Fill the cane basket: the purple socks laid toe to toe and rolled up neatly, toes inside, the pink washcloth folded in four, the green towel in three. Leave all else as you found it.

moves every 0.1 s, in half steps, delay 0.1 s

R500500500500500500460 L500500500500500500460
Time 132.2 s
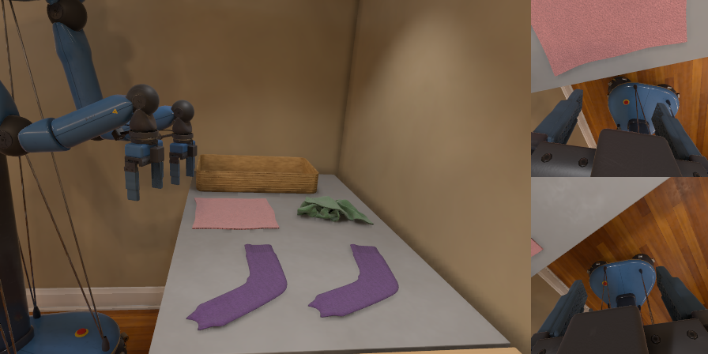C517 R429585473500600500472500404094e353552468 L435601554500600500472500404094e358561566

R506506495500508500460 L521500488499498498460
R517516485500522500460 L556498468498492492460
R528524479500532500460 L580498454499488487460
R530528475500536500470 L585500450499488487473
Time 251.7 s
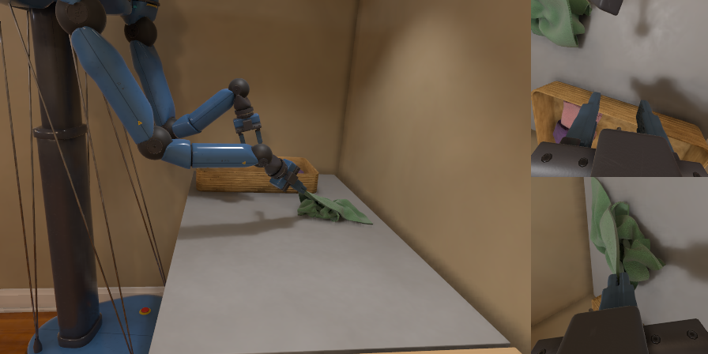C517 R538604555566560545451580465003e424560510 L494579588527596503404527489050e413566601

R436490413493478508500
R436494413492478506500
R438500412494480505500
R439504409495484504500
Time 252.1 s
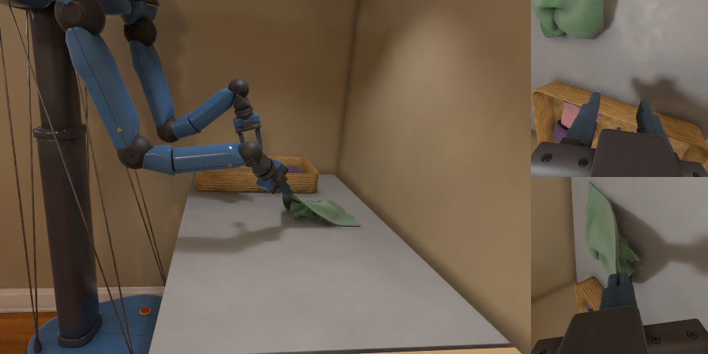C517 R526602538556565551453576455003e413565501 L494579587527596503405528489050e412566601

R439510409497488503500
R439514409497488503500
R439520409497488503500
R439526411499490503500
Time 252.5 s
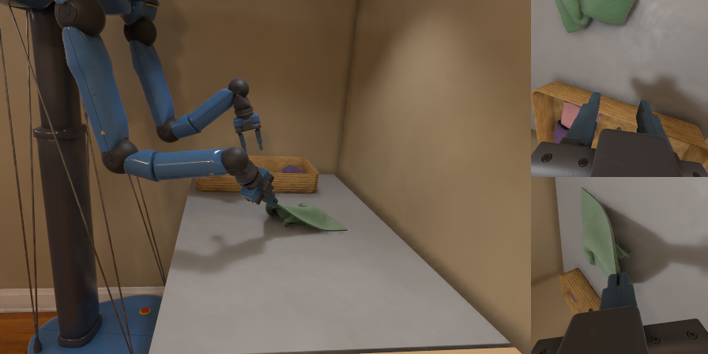C517 R511604516549568555456573448003e405568496 L494579588527596503405528489050e413566601

R442530412499490503500
R442532412497488503500
R441536415497488503500
R442540417497490503500
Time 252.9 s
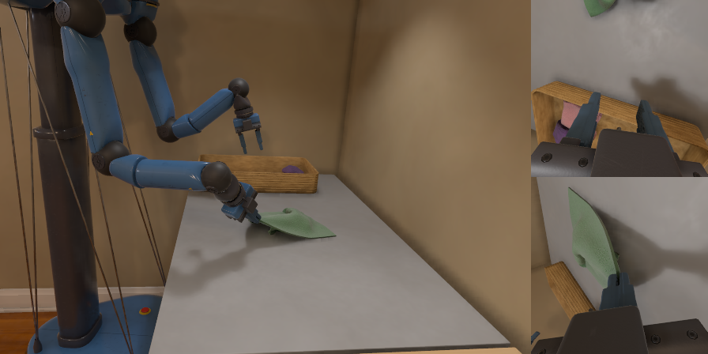C517 R499611497543569558459572444003e400569493 L494579588527596503405528489050e413566601

R451540426
R457542436498496501500
R461546443
R466546450
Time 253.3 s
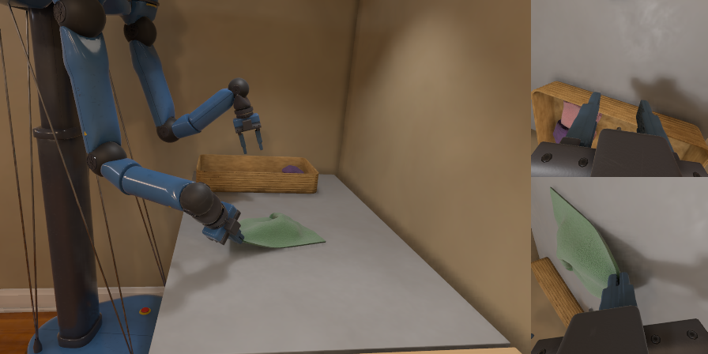C517 R489619483540570559461572442003e398569490 L494579588527596503405528489050e413566601

R480530470
R493510490
hold
hold
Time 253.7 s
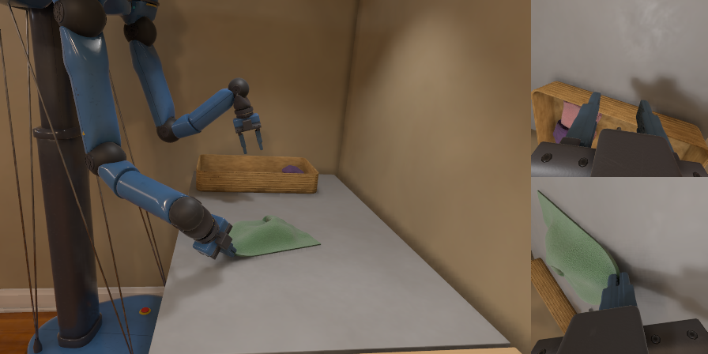C517 R485625476540570559461571442003e398569488 L494579587527596503405528489050e413566601

hold
hold
R499498498500500500528
R496498495
R494498492
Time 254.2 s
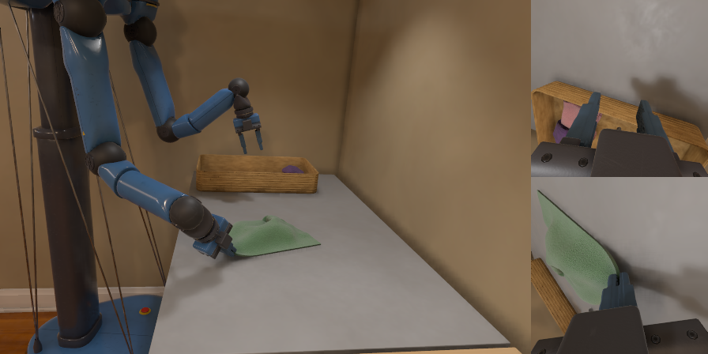C517 R485625476540570559461571442003e398569488 L494579588527596503405528489050e413566601

R490494487
R486486480
R478464466
R473442460497498499520 L500500500500502500500
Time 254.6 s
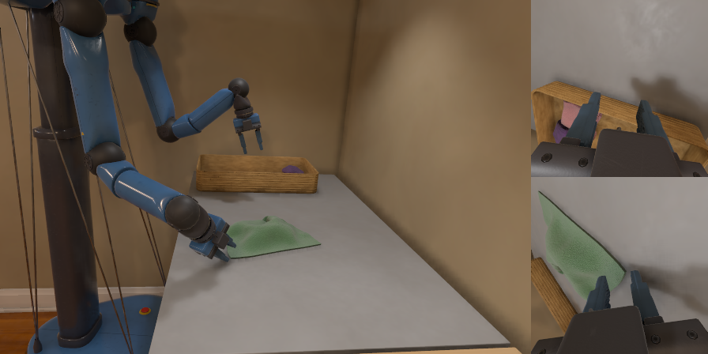C517 R482624473540570559461571441031e398569488 L494579588527596503405528489050e413566601

R474442481486482498500 L504504498500512500500
R478454514474466496500 L508510498503522501500
R485466549467458495500 L516520497504528509500
R491472572467454495500 L523530498505530515500
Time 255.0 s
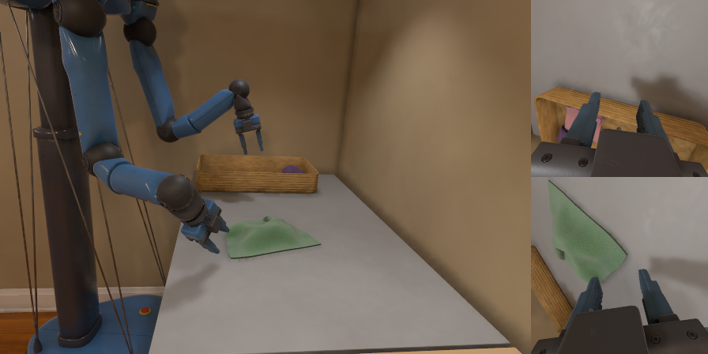C517 R477612469534576556470565430051e396569488 L495580587527596502404527498050e413566601

R498478587467456495500 L530538497505530515500
R502480591469458495500 L535542495505530511500
R504484595469460495500 L535542495503528507500
R504486595472460495500 L535542495503526507500
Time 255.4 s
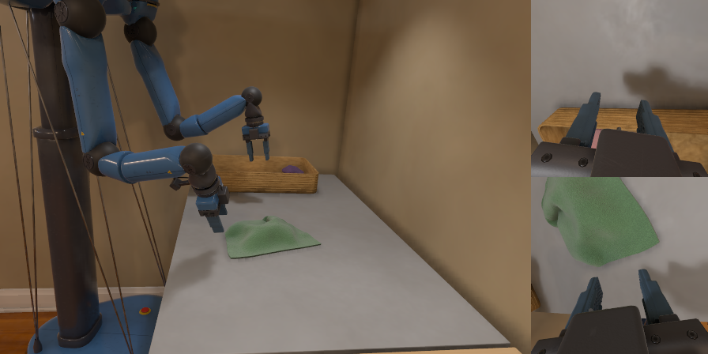C517 R476607487520588544499545410051e393570495 L501589586517599501404516521050e420564600

R505490597472460495500 L536542497503526507500
R507492596472460495500 L538544496503526507500
R506494594472458495500 L538546496504528509500
R504498591470456496500 L538546496502530510500
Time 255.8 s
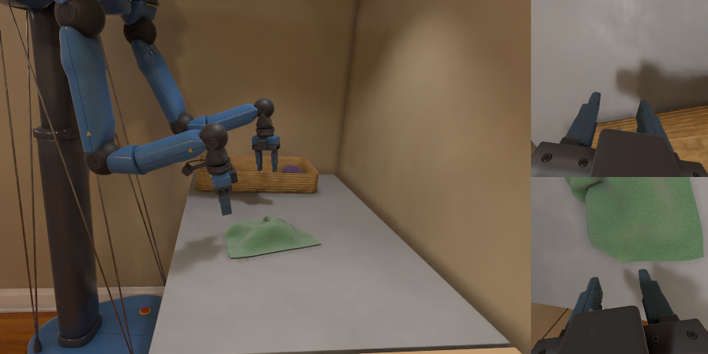C517 R477605508512596527529522407051e393570498 L509598585511599500409510540050e427560599

R503512582474456501500 L538544496502528508500
R500528577477458506500 L538542496501526506500
R499542575478458510500 L537542494499526507500
R499548569480460509500 L535540495499526507500
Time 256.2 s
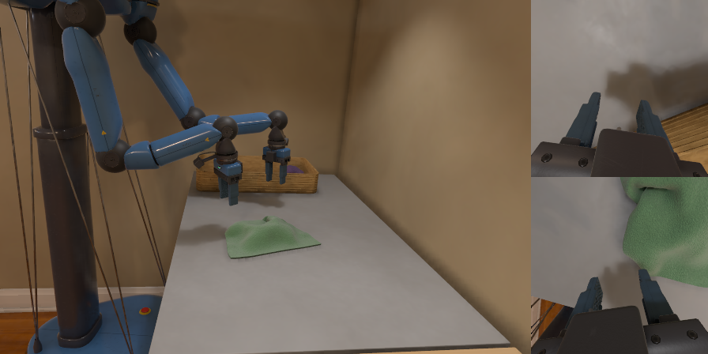C517 R478607525507599511555505417051e399569503 L517607585504600500418503557050e437554598

R499532540489474505500 L521524497500516504500
R499510512
hold
hold
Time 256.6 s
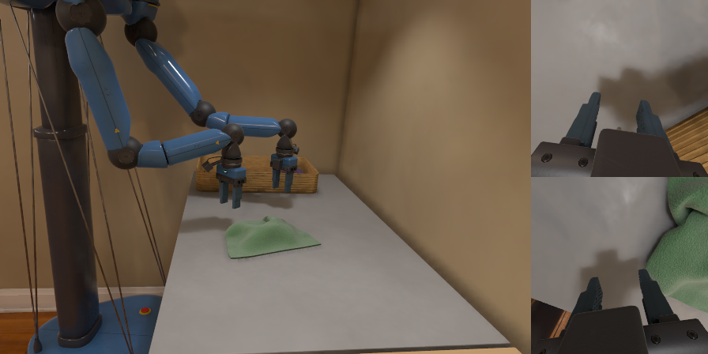C517 R478615536500600500573500432051e404568507 L523615584499600500427499569050e444548597

hold
hold
L503502501
R501500502
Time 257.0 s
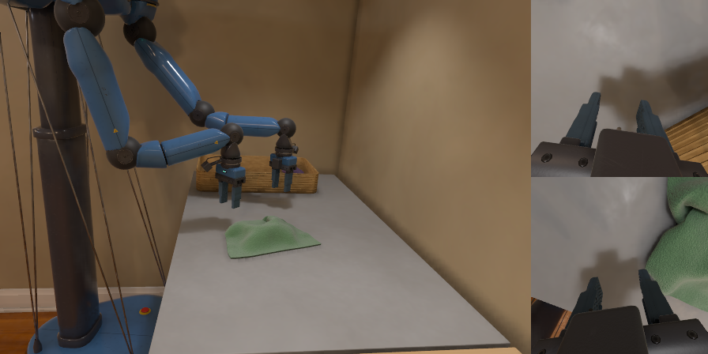C517 R477614536501600500573500432051e404568507 L522614584500600500427500568050e444549597

hold
hold
hold
B502499496
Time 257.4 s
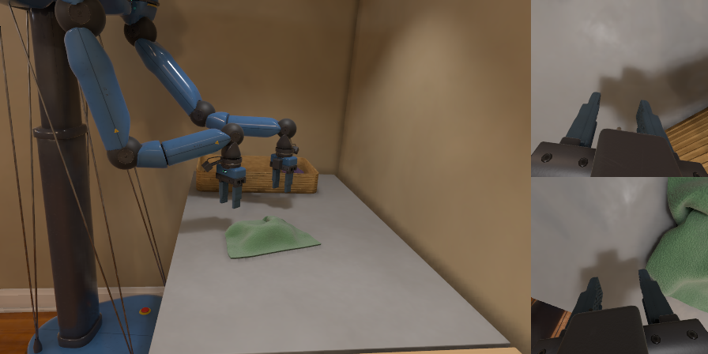C517 R478614536500600500573500432051e404568507 L523614584500600500427500568050e444548597

B507496486
B513493471
B519490457
B524487447
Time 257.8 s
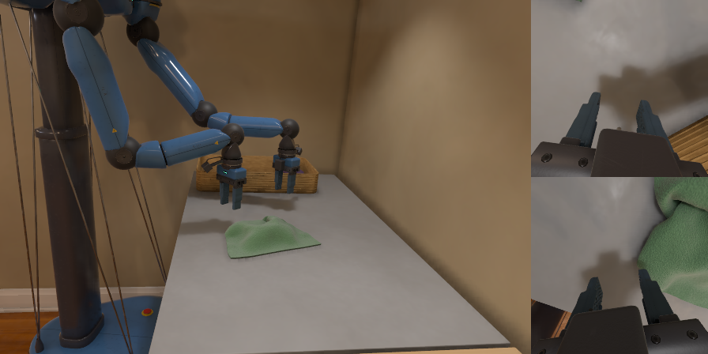C517 R479614530501600500570499428051e405568504 L526614576500600499430501572050e449548592

B528485440
B529484437
B528485438
B524486444
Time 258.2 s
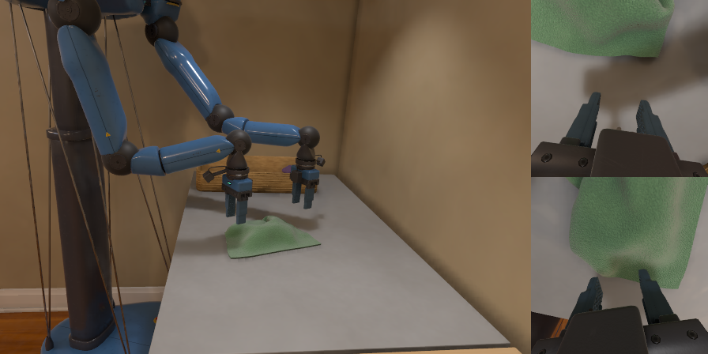C517 R485615503500600500556500417051e407568491 L540615539499600500444500583050e466548569

B520489454
B515492466
B509496480
hold
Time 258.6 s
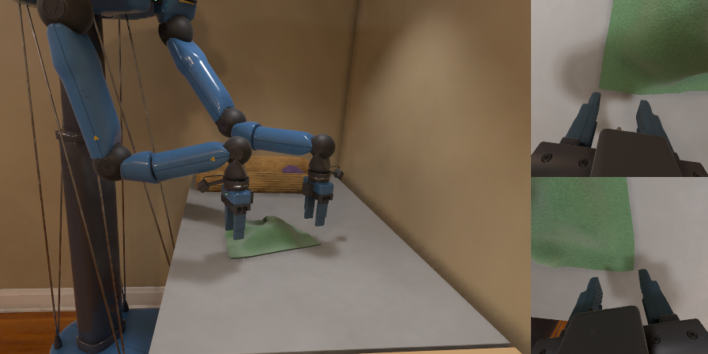C517 R486615480500600501544500410051e406568480 L545615509499600500456499590050e476548549

hold
hold
hold
hold
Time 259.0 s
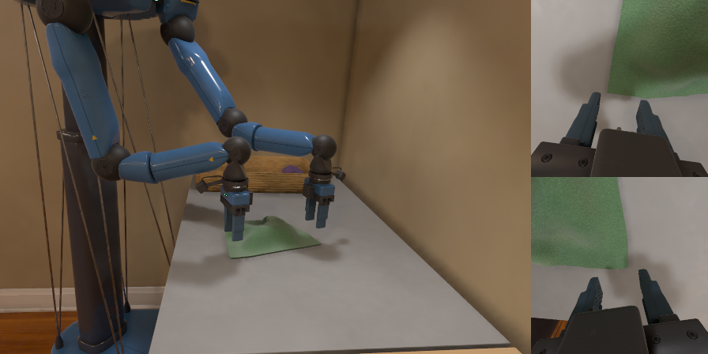C517 R485614479501600500542500409051e406568479 L545614507500600500457500590050e477548548

hold
R502518499 L499518498
R503534501 L498534501
R503540503 L498540501
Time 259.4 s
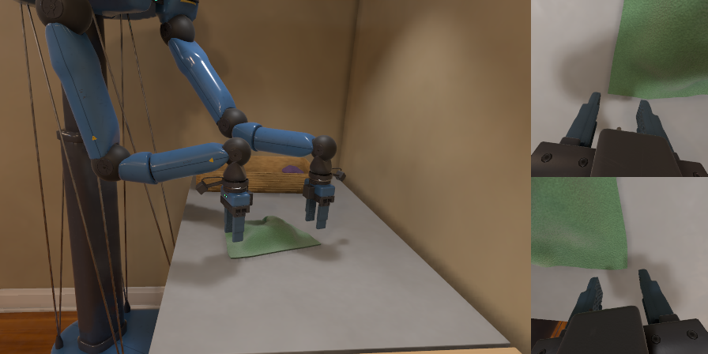C517 R486616479501600500542500409051e406568479 L545616506500600500457500590050e477548548

R503540503 L499540498
R503540503 L499540498
R503538503 L497538499
R503534507 L498534501
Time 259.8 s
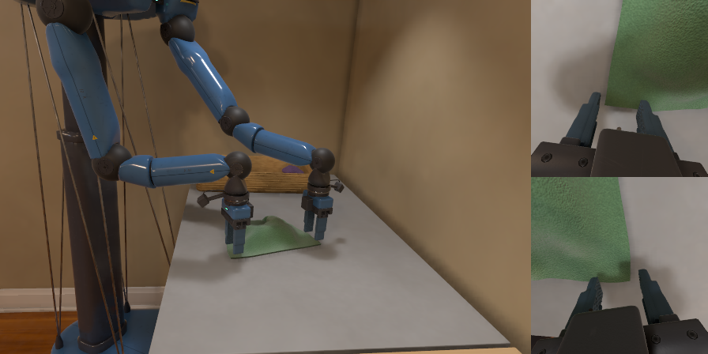C517 R486625479500600500542500409051e406568479 L544625506499600500457500590050e479546546

R501526511500500500485 L496526502500500500486
R499514512 L496514506
R497508512500500500475 L493508510500500500475
R494508511 L493508514
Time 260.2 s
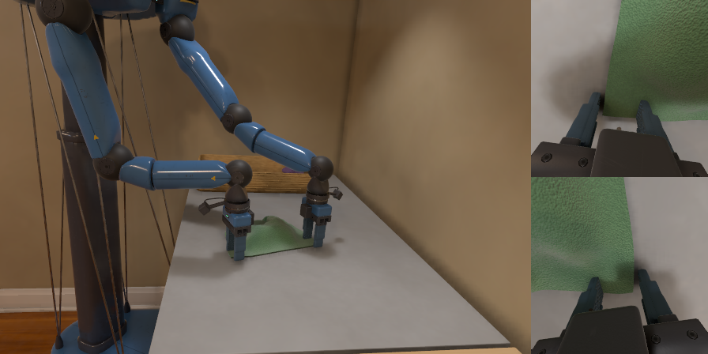C517 R487630481500600501543500410042e407567479 L544630507499600500457500590050e480545546

R492508512498500501490 L491508515500500500490
R491508515498500501490 L492508517500500500490
R490508516500500500491 L489508520500500500490
R492508510500500500493 L492508517498500501490
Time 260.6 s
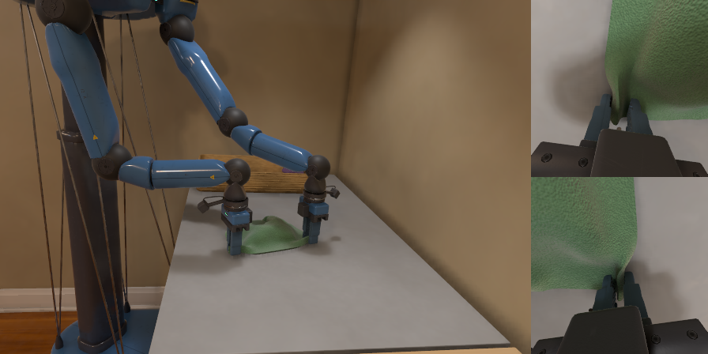C517 R486630484501600500543500410015e406568480 L543630509500600500458500591025e477548548

R495508504 L497506508498500501492
L498508505501500502493
L498508501
hold
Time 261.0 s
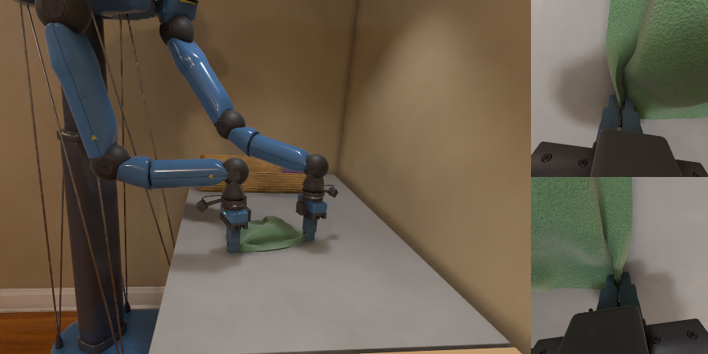C517 R485630486501600500543500410007e405568480 L542630511500600500458500591007e475550550

R497502499498500501500 L498502501499498498500
R502476490494494496500 L494476501493492494500
R507444481489488490500 L490444502488486488500
R509422476484486485495 L487422501485482483500
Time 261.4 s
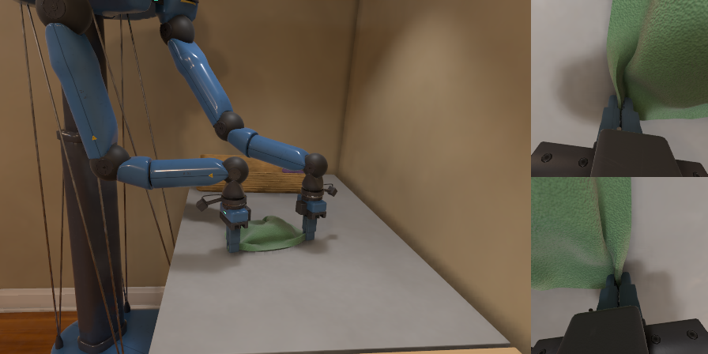C517 R485628485502600499544498410007e404568480 L541628511501600498455502589006e472553552

R506416475484486483500 L483414501484480483500
R508416474484486483500 L483414501484480483500
R510418473484486483500 L487418501484482485500
R510446482489490490500 L491444500489488490500
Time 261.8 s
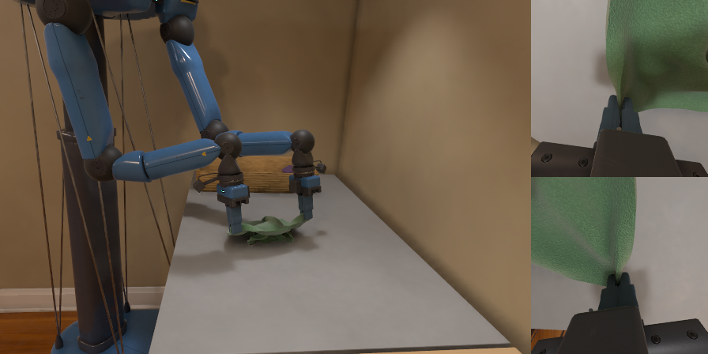C517 R487610480515598488552482417004e400569480 L538610511516598488445519581006e460561558

R504480494
L500498500500498500495
hold
hold
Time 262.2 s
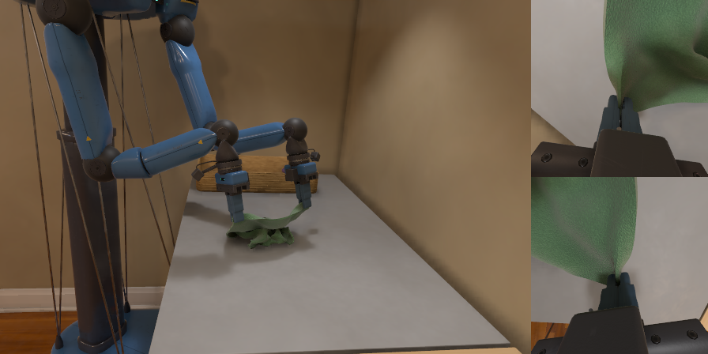C517 R488603477520597484555475420004e400569480 L537603511521596484442526577006e457563560

R500500500497498499500 L498498501
hold
hold
hold
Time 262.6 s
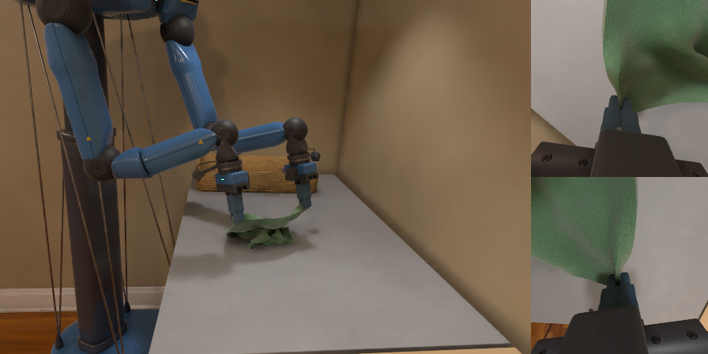C517 R488603477520596483555475421004e400569480 L537603511521597484441525577004e457563560

hold
B499500505
B498498516
B498496531
R498498501 B497495544
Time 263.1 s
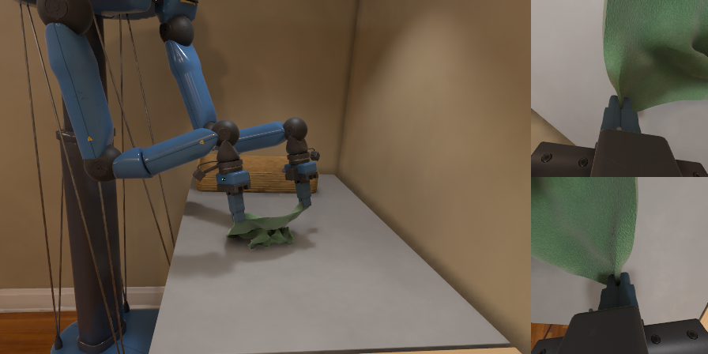C517 R489603479521596484557475422004e400569481 L537603514521597485440525576004e456563561

R500498500500500500500 B496494555
R500500500 B495492564
R498500501 B495491570
B495491572
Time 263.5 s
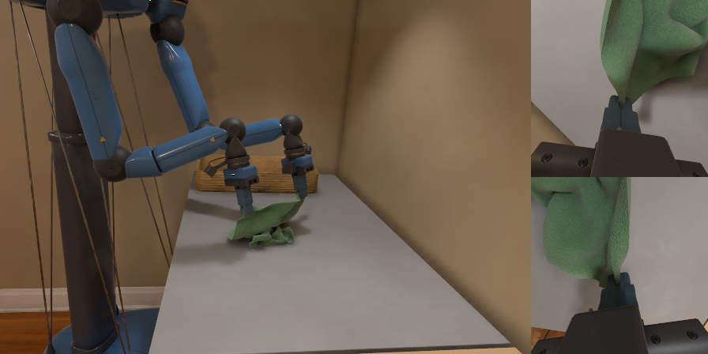C517 R495603495523596487569475432004e407569482 L536603537523597488428525565004e449563570

B495491571
B495492567
B496493560
B497494549
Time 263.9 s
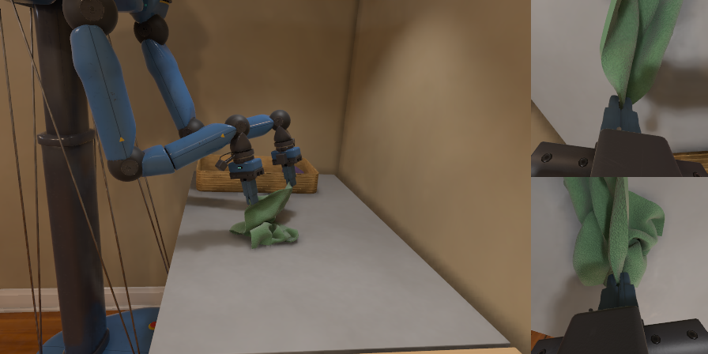C517 R497603513525596492580475446004e415569484 L530603563525596493417525550004e437563580

B497496537
B498498523
B500499509
hold
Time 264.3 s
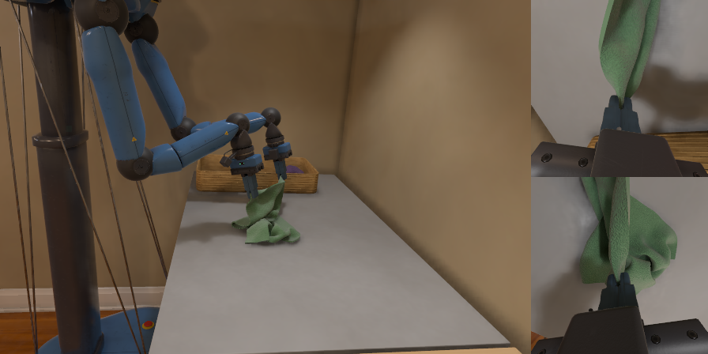C517 R497603527526596495587475458004e419569487 L523603581526596496411525539004e429563585

hold
hold
hold
hold
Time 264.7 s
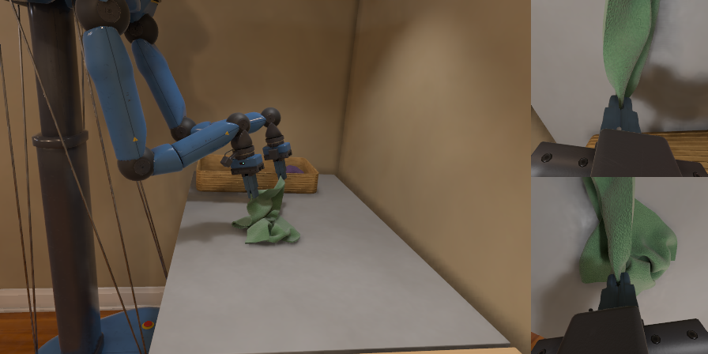C517 R497603528526596496587475458004e419569487 L523603582526597496411525538004e429563585

hold
R521460488498486486500 L494460496498488486500
R542420476496474471500 L488420492497476470500
R548404471495470465500 L484404490498472466500
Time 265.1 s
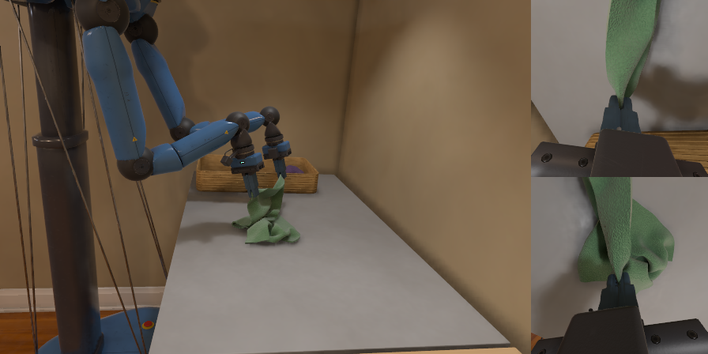C517 R499600527530595496588471462004e419569486 L523600582530595497411529535004e427564584

R547404472495470465500 L484404490495472465500
R547404472492472464500 L482404490492474464500
R547404474490474463500 L482406490492474464500
R547404472490474463500 L482404490490476465500
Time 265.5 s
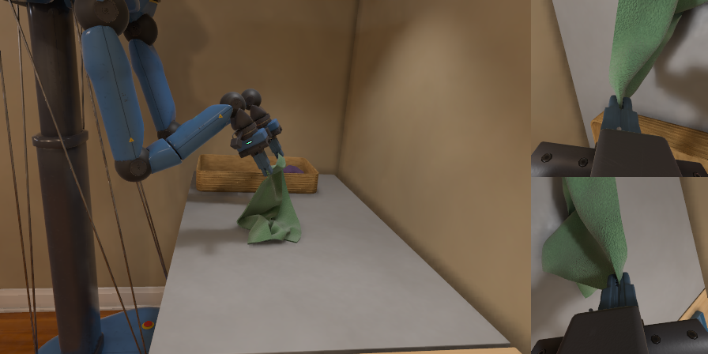C517 R509579521554584502583447483004e418569485 L519579579554584502417553516004e417567583

R547404472490476463500 L482404490490478463500
R548404476488478464500 L488404492490480463500
R552404478490482463500 L496404495490482465500
R560408486496490467500 L513408500495488469500
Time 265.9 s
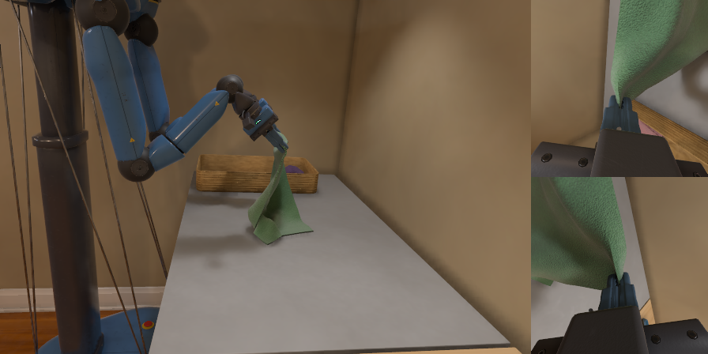C517 R519561516571570507570428500004e421569485 L516561578572569507431572500004e410569582

R565412492500496471500 L532410503501496473500
R569416501502498475500 L552416507504500474500
R571420505503500477500 L566420509502500475500
R570426509503502477500 L575426510503500477500
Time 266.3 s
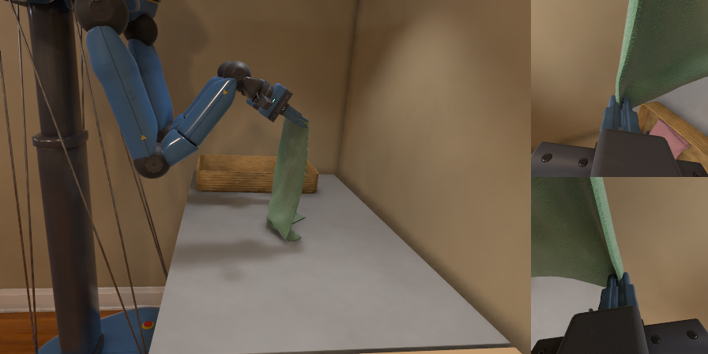C517 R534538513586550511550413506004e431566487 L522538578586550510450587494004e417567581

R568430513503502477500 L581432509503500479500
R565438516503500479500 L585438512503500479500
R559446517502500481500 L581444513502500481500
R536468512501500488500 L552466507501500488500
